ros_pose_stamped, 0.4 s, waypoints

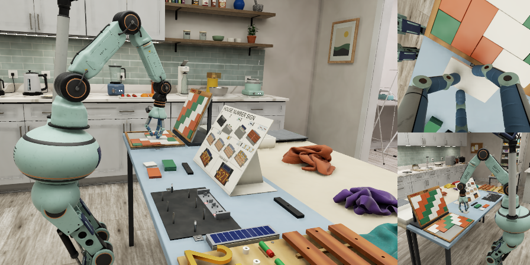R 371 113 881, -14 1 -99, 98 -12 -15, 33, tips 0 -15 142, 28 8 146, -28 9 146. Base. Camera -56 -1372 1232, 41 89 -21, 91 -41 3
pose: {position: {x: 0.3711, y: 0.1131, z: 0.8810}, orientation: {x: -0.746, y: -0.662, z: 0.050, w: 0.053}}
gripper: {position: 0.0330}
thumb: {thumb_x: 0.0000, thumb_y: -0.0150, thumb_z: 0.1423}
index: {index_x: 0.0276, index_y: 0.0081, index_z: 0.1463}
middle: {middle_x: -0.0284, middle_y: 0.0091, middle_z: 0.1463}
base: {forward: 0.0000, left: 0.0000, turn_left: 0.000}

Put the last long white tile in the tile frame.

pose: {position: {x: 0.3385, y: 0.2519, z: 0.8748}, orientation: {x: -0.743, y: -0.665, z: 0.045, w: 0.057}}
gripper: {position: 0.0181}
thumb: {thumb_x: 0.0000, thumb_y: -0.0152, thumb_z: 0.1426}
index: {index_x: 0.0085, index_y: 0.0046, index_z: 0.1394}
middle: {middle_x: -0.0100, middle_y: 0.0054, middle_z: 0.1402}
base: {forward: 0.0000, left: -0.0001, turn_left: 0.000}
